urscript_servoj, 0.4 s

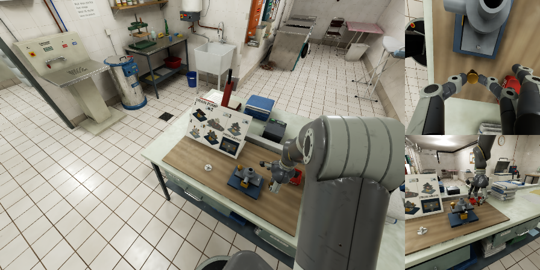R joints -42 34 -21 112 8 44 -23, 517 203 122, 0 -1 -100, 94 34 0, 20, tips 0 -23 175, 30 94 176, 0 20 178, -30 94 176. Torso joints 883. Camera -1 213 873, 50 48 -72, 69 -72 0
servoj([-0.7260, 0.5924, -0.3691, 1.9565, 0.1334, 0.7620, -0.3932])
rq_move(222)
set_thumb([0.000, -0.023, 0.175])
set_index([0.030, 0.094, 0.176])
set_middle([0.000, 0.020, 0.178])
set_ring([-0.030, 0.094, 0.176])
set_torso([0.883])

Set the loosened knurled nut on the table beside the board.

servoj([-0.6806, 0.7161, -0.3239, 1.9576, 0.2711, 0.6184, -0.3126])
rq_move(246)
set_thumb([0.000, -0.006, 0.169])
set_middle([0.000, -0.006, 0.167])
